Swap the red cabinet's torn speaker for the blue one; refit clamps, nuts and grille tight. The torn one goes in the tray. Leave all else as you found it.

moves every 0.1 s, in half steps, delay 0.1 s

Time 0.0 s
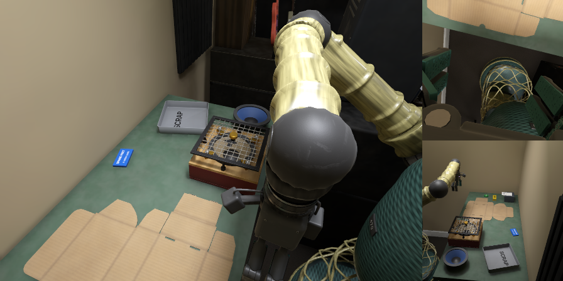C541 R520596298499600499540501591112e558544412

hold
R500496500
R500488500e500488500
R500476500e500474500
R501466498e500464500
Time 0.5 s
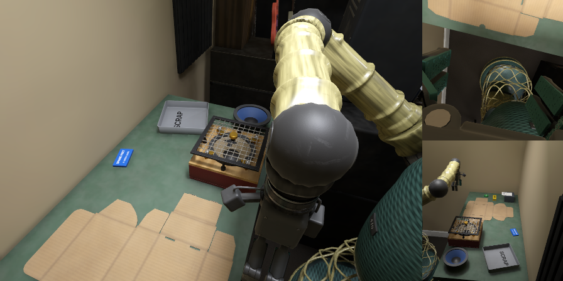C541 R520594298500600499540501591112e558543412

R501456498e500460500
R500446500e501454498
R500448500e503454500
R501460498e500458500
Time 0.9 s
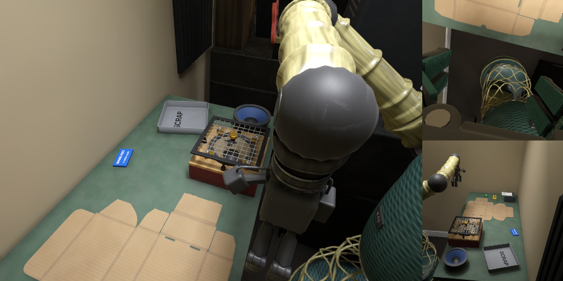C541 R520583298500600499540501591112e558534412

R500460500e500458500
R500460500e500458500
R500458500e500460500
R500462500e498462499
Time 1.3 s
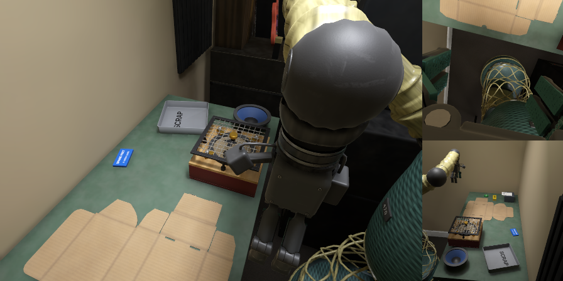C541 R520575298500600499540501591112e558525412

R500460500e500460500
R501458498e500458500
R501458498e500458500
R500458500e500458500
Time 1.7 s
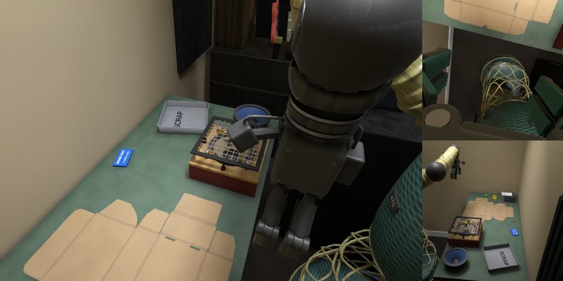C541 R520565297500600499540501591112e558516412

R500458500e500460500
R500460500e500460500
R500462500e500462500
R500464500e500462500
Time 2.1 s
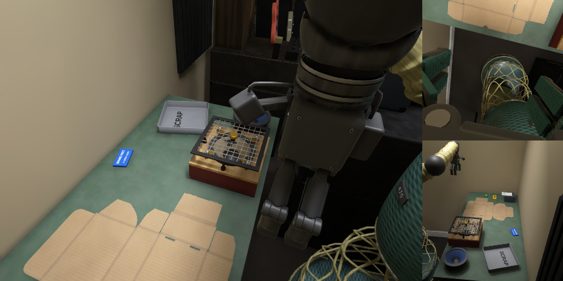C541 R520556298500600499540501591112e558505412

R500468500e497464500
R500476500e496468502
R501488498
hold
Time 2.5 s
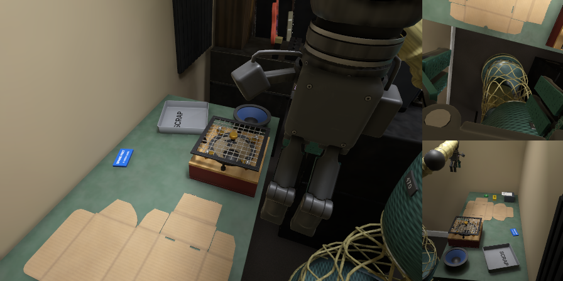C541 R520551297499600499540501591112e558499412

hold
hold
R500498500
hold
hold
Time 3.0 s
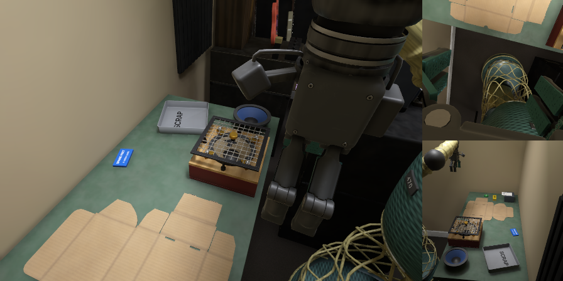C541 R520551297500600499540501591112e558499412

R496504499500502503500
R490512498501504508500
R482520495502506511500e506486492
R476528493501506516500e510480490
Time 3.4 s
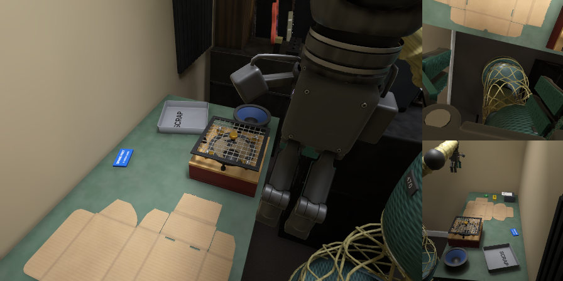C541 R518553297496600500542502591112e558499411

R470534494502508521500e512476486
R463538496502508526500e513474485
R458540497502508528500e517470483
R451544500501508530500e519466479
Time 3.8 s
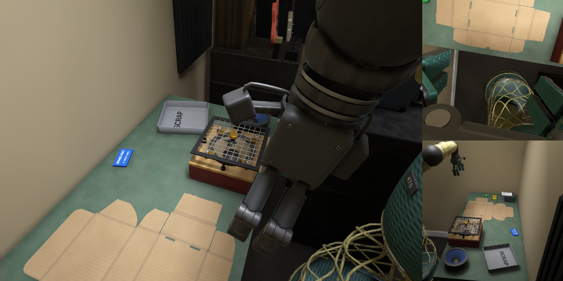C541 R511560296480598502547507588112e560494408

R447546502500506534500e523462477
R447544506499502536500e526458477
R449546510498500538500e528456474
R448544515498496538500e532454471
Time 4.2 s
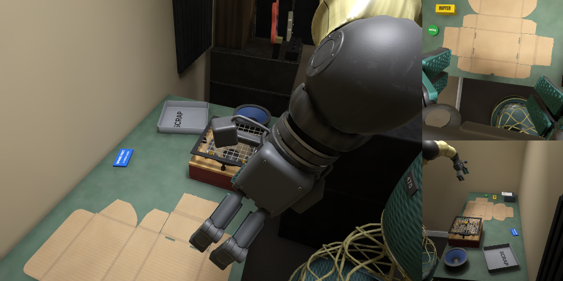C541 R500570297457590503547519586112e564486403

R452542520497490535500e536454469
R461540524498486530500e539452469
R471540531498482528500e541452466
R479542537497480522500e543452464
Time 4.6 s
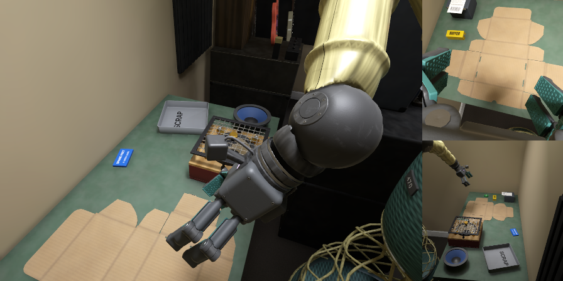C541 R489581302435576496531531590112e573474395

R489542544497478515500e543454467
R491540550495478507500e541460470
R490538556494480501500e536468474
R488534565493484495500e532472476
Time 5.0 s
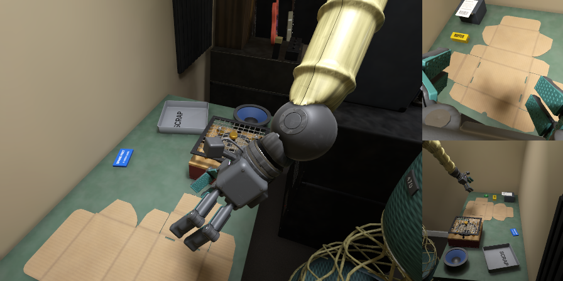C541 R487589310431571485516536592112e580468390

R493532573494486488500e531474478
R504530581494488484500e529476476
R515530589498492479500e530476475
R527528597503494475500e528478474
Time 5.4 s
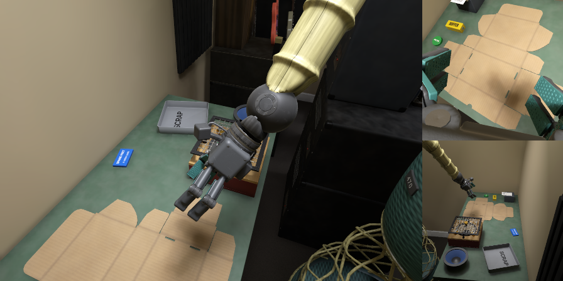C541 R487596327440576475510539592112e586463386

R537526604505496472500e530478472
R544522607506500470500
R557520621511502466500e529478466
R561512619511504466500e527480472
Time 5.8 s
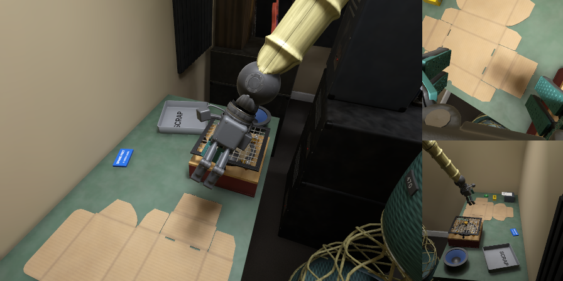C541 R495602350457587476515533593112e592459383

R560504613513508468500e522484472
R559500608515510469500e522486472
R559494600514512470500e518488474
R559490590514512473500e517490475
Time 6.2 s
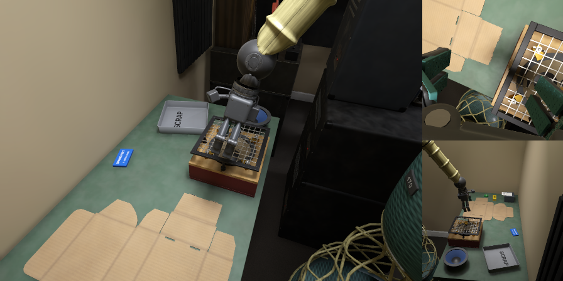C541 R508603374477596486526520594112e597455380

R554488582513510475500e515490476
R550488572512510479500e509494480
R542488559511510481500e510494483
R534488546510508485500e506496485
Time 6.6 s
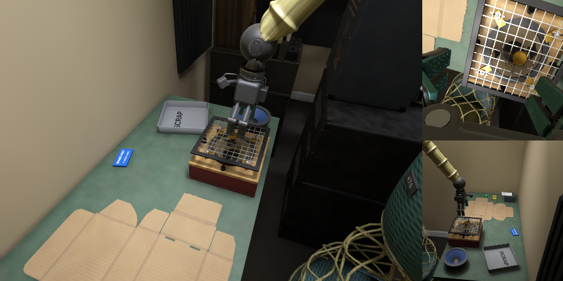C541 R520600392493600495536507593112e601453378

R524490532507506490500e505498486
R515494520505504493500e502498490
R507498507
hold
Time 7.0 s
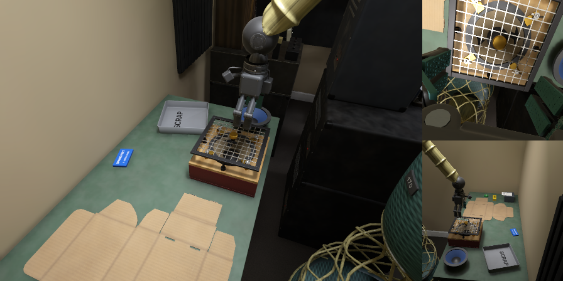C541 R525599398500600500541500591112e603452376

hold
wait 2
R498500499
hold
hold
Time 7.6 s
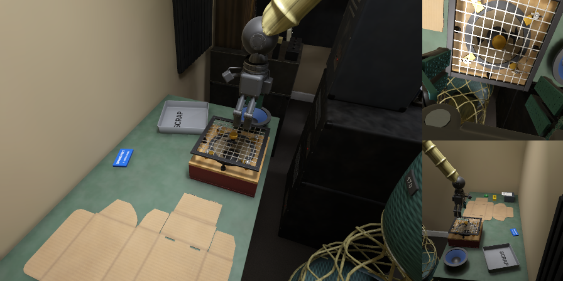C541 R525599398500600500540500591112e602452375

R492512501500500500460
R483526507500500500460
R470550515500500500460
R462568520500500500460
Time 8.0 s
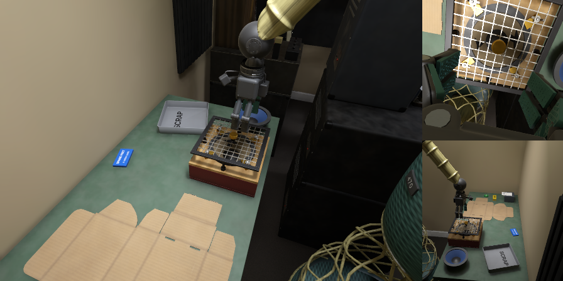C541 R521604400500600500540500591071e596456378

R468576514500500500478
R481566509
R492548504
R499528502
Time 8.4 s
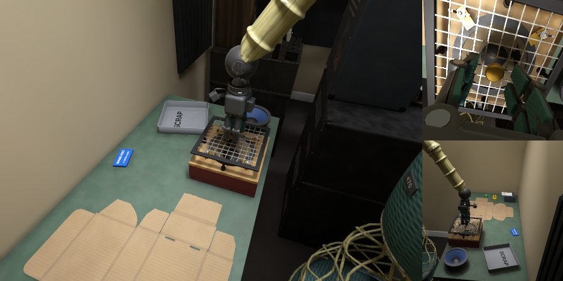C541 R516618402500600499541500591050e586463382

R501512498
R501502498
hold
R500500500500500500460
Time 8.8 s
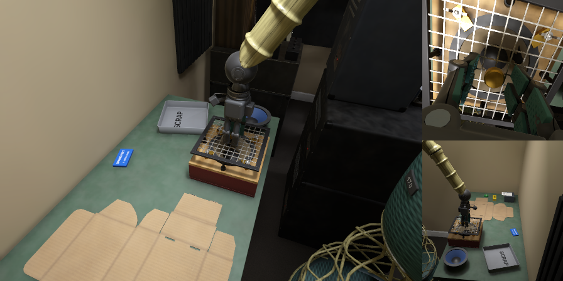C541 R516620402500600500541500591050e583465382

R500500500500500500460
R500500500500500500460
R500500500500500500469
hold
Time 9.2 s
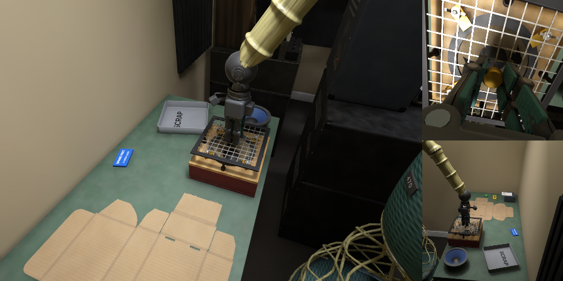C541 R516620403500600500541500591025e583465382

hold
R500498497
R500488497
R500474497
R498448496
R500430497
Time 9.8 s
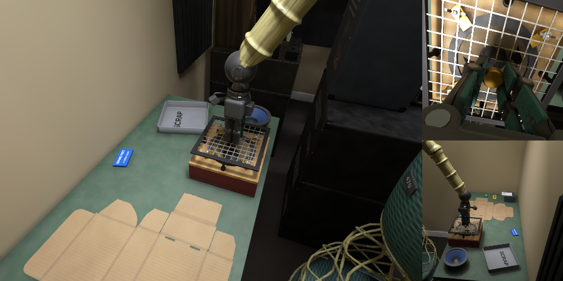C541 R516617402500600500541500591025e586462381

R500438500
R499454502
R500474500
hold
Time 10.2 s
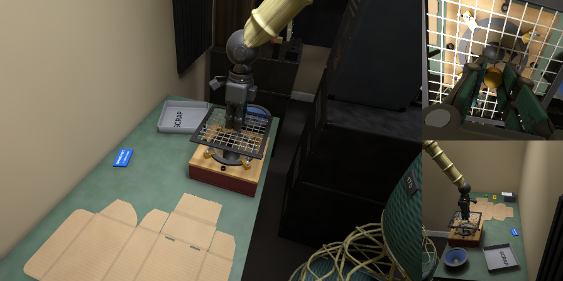C541 R516606402500600500540500591025e592458380

hold
hold
hold
hold
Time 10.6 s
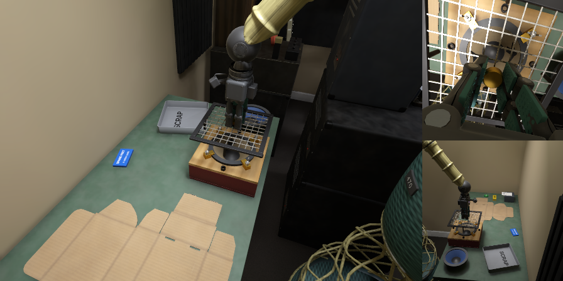C541 R516605402500600500540500591025e593458380

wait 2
R495500487
R486500468
R471502440
R460506415e477514459
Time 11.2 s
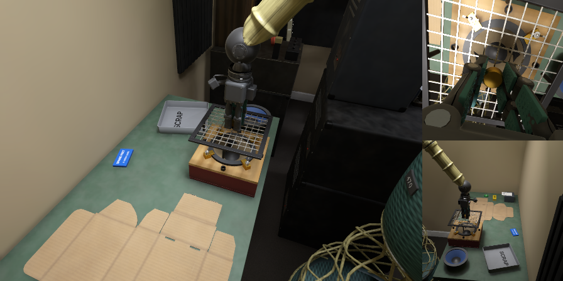C541 R515605399500600500541500591025e592458378

R451508399e474516474
R448508393e473518493
R448508393e472520502
R450506391e468524504
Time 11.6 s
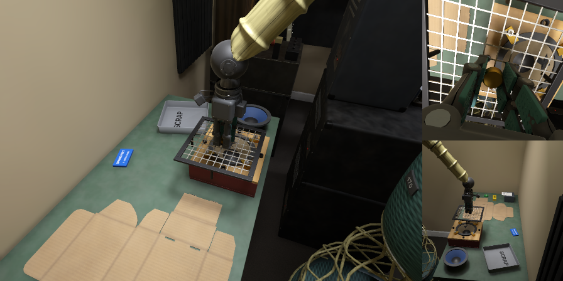C541 R505607379500600500541500591025e586461371

R448506390e464526506
R447508391e459532506
R450512391e452538513
R450518394499498502500e446546514
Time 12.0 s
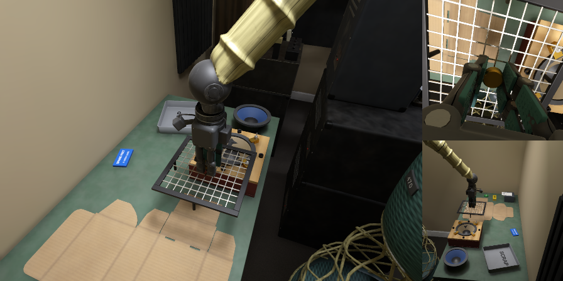C541 R494609355501600500541499591025e579467370

R456542410e439556506
R466570427e433568504
R480594456e432572516
R493602485e442568520
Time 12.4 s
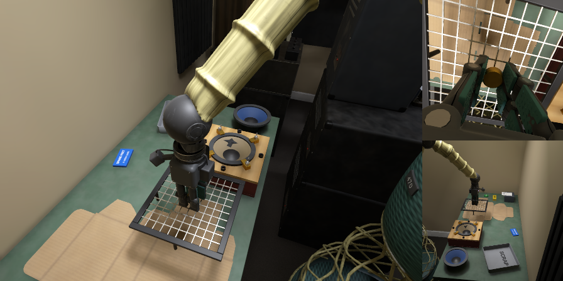C541 R485618335500600500540499592025e566479371

R500588500e455556519
R503568502e464548523
R502546501e476532517
R502530501500500500515e485520507
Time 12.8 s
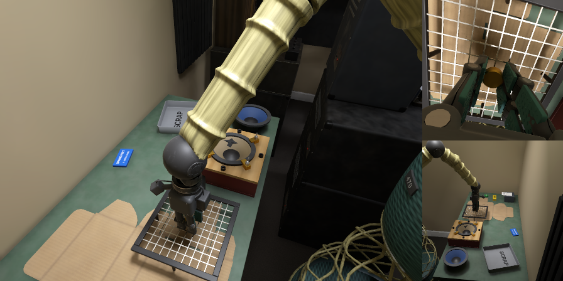C541 R484637333500600500540500592025e555492375

R502512501
hold
R502500501
R502498501500500500493
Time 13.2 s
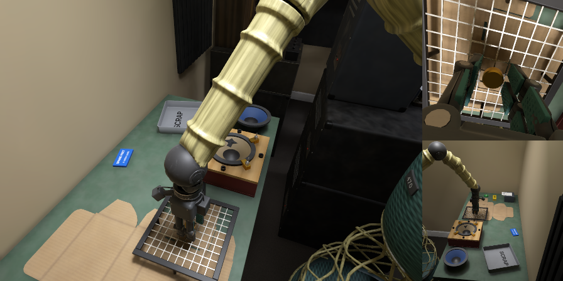C541 R484641333500600500540500592040e553495376

R500486500
R500466500
R500434503500502500500
R501410508500508500500
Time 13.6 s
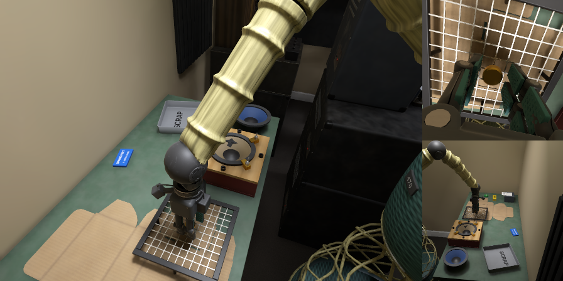C541 R484637333500600500540500592040e555493376

R508418540500530500500e545446522
R513444578500556500500e546450525
R519474604501576498500e539460520
R521492615501584498500e532468513
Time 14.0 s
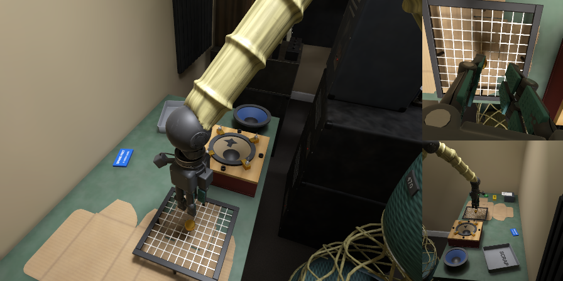C541 R485621342499600500559500580033e564481380

R523502617500586500500
R523504617500586500500
R521504615501586498500
R522504611501582498500e512488504
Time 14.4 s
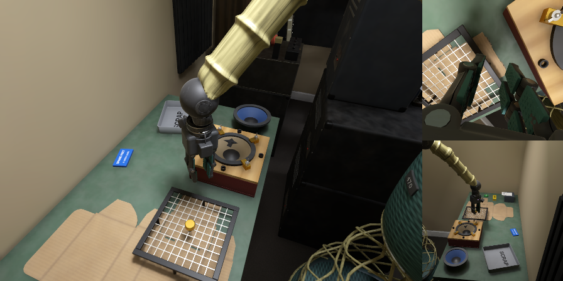C541 R490621367500600499596500529033e570475383

R516502595503568500500e509490504
R515500576503556500500e505494503
R510502551503538500500
R505502531502522501500
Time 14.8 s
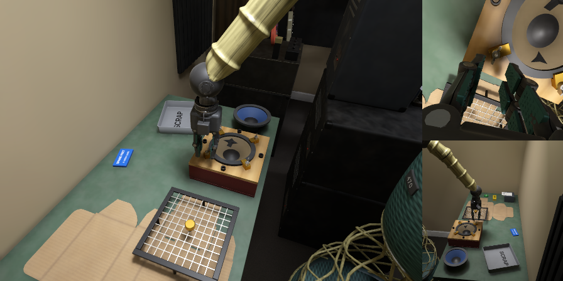C541 R494622388500600499597500476033e572473385

R504500512502510501500
hold
R500500500501500498500
hold
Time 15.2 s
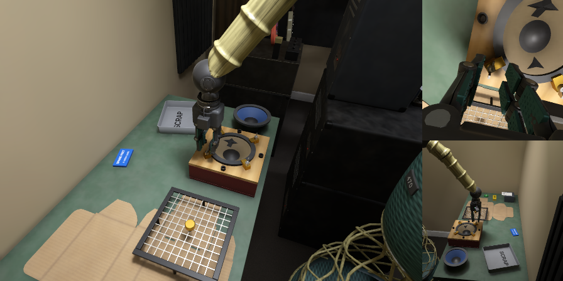C541 R495622392500600500594500466033e573473385

hold
R500514500
R500526500
R497530500
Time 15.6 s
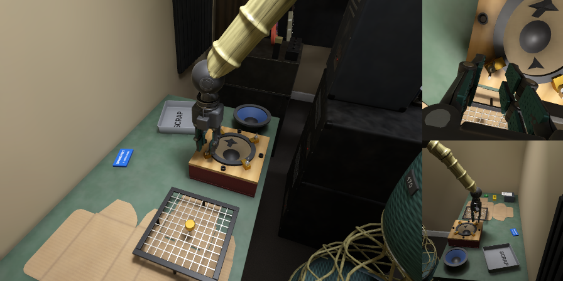C541 R495623392500600500594500466033e572474385

R497522500500500500467
R502512501
hold
hold
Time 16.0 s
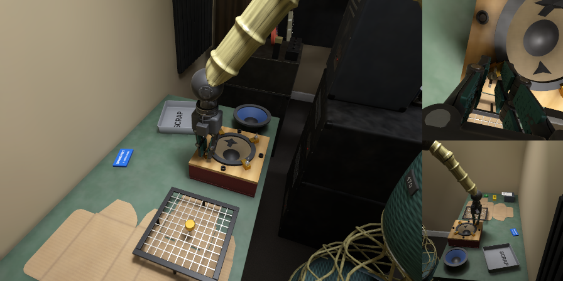C541 R494628393501600500594499466006e569477385

R501500498500494500500
R501500498500460500500
R501500498500422500500e509504563
R501500498498404499500
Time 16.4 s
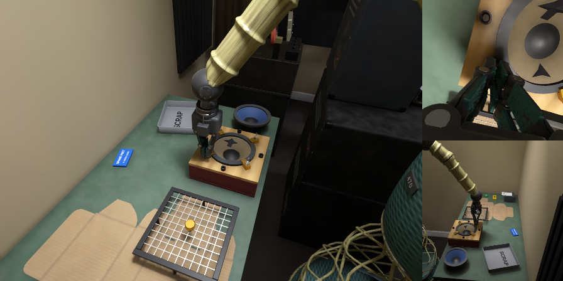C541 R494628393500600500597500477005e569477387

R501500498498402499500
R501500498498400499500
R501500498497402498500
R501500498497402498500e511524589
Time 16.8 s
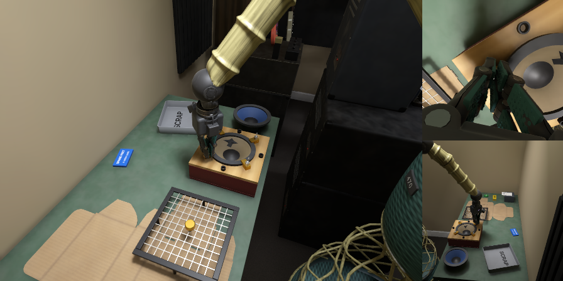C541 R494628393500600501588499548005e571479402

R501500498497402498500
R502500497496402499500
R502500497496402499500e511536581
R501500496498402499500e510540580
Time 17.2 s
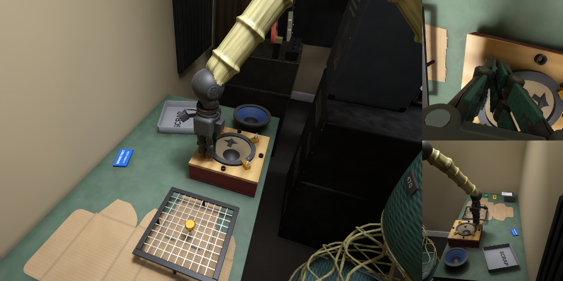C541 R494628393500600501533499594005e573483418

R501500496498406499500
R501500496497426498500
R501500496497450498525
R501502496498474499500
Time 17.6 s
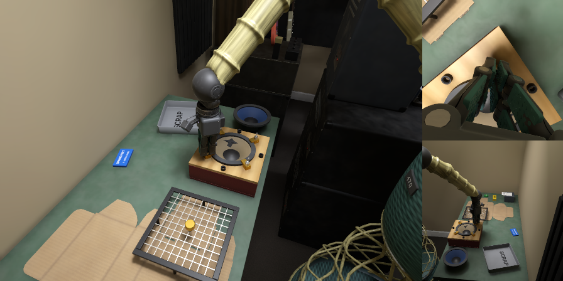C541 R494628393500600501468499595005e575491432

hold
hold
R500502500
R502512501
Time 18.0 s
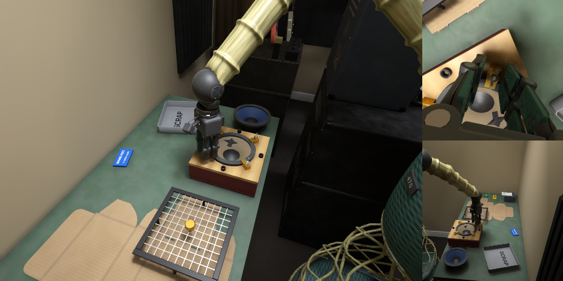C541 R494628392500600500457500590031e575492434

R500524500
R501520498
hold
hold
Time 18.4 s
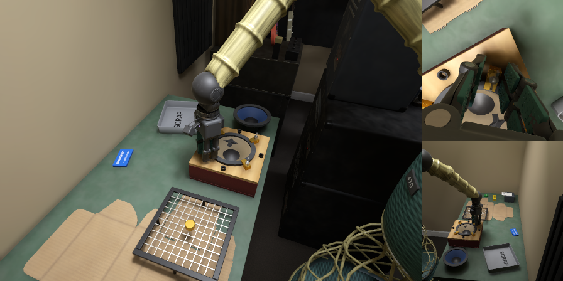C541 R494630393500600500458500591031e574493434

R500504500499484502500
R499498502499466502490e509516529
R499496502499442502488
R499496502499422502500
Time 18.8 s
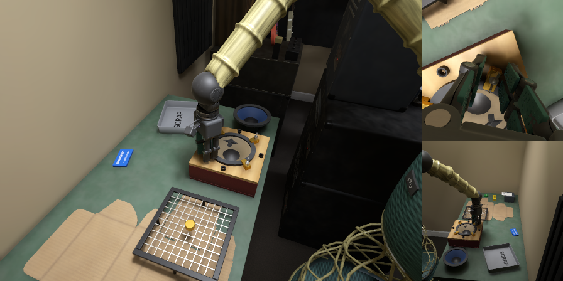C541 R494630392500600500447500585026e575495437

R500498500500412500500e507538549
R501500498500410500500
R501502498498410499500
R501500498498410499500e505538538
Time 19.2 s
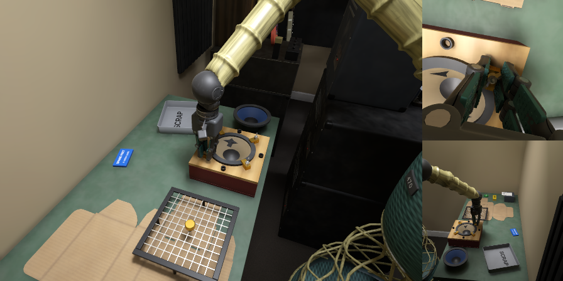C541 R494629393500600500405500530019e576504448

R501500498500410500500
R500500500499412502500e505534531
R498500499500430500500
R498498499500452500514
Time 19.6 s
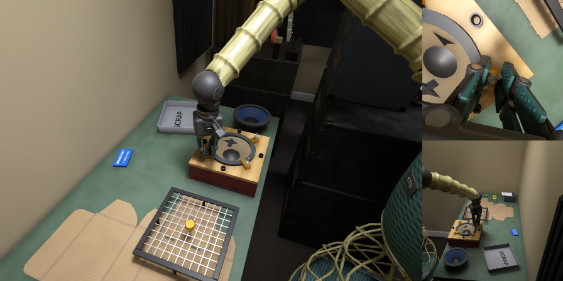C541 R494629393500600500404500473019e577510453

R500482497500474500500e508506513
R501466498e515494510
R506454499500502500500
R516452494500514500500
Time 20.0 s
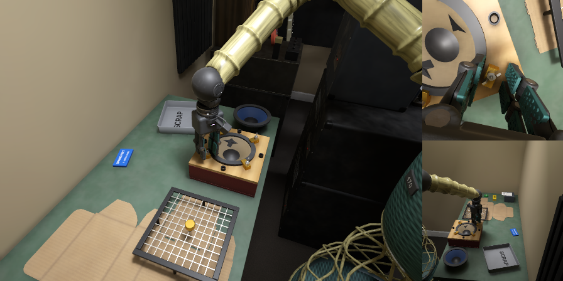C541 R494625393500600500413500452033e580509456

R554470479500542500500
R590492466500570500500e536440484
R606502460500580500500e536434477
R604504463501580498500e532434469
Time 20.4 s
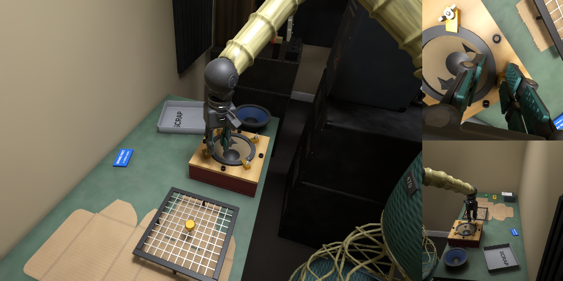C541 R505620389499600500402499479033e585501454

R589504467501570498500e526442467
R566504476498552499500e518456474
R540502484498532499500e510472483
R519502494500514497500
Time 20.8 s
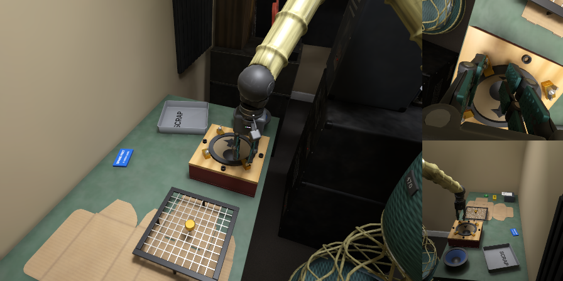C541 R524620382499600500404499528034e591488447

R503500500
hold
R500500500500500500500
hold
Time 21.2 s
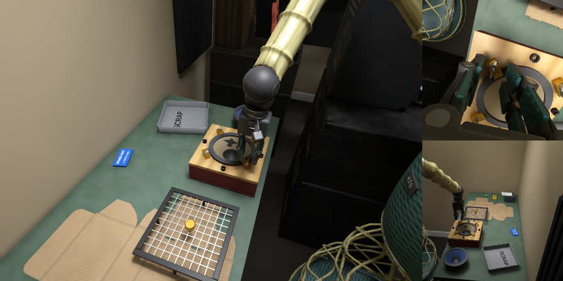C541 R526621381500600500406500534034e592487447

hold
Re499486480
Re498458447
R500498497e497442422
